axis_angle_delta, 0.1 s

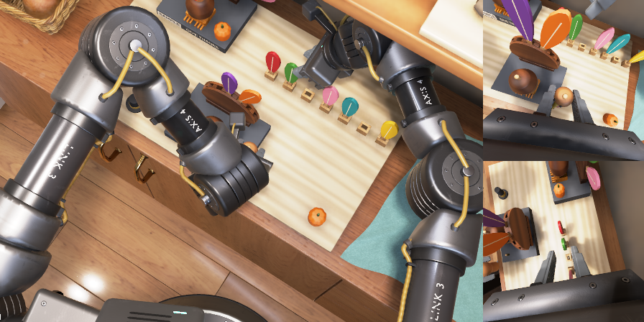R 667 10 147, 9 41 -91, 98 -20 0, 30. L 485 51 117, 57 -5 -82, -8 -100 1, 31. Camera 137 -52 1278, 27 9 -96, 35 -93 1

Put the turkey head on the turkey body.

right position: 0.0 0.0 0.1
left position: 0.7 2.4 1.4; rotation: 0.00 0.00 1.00 9.5; gripper: 0.0
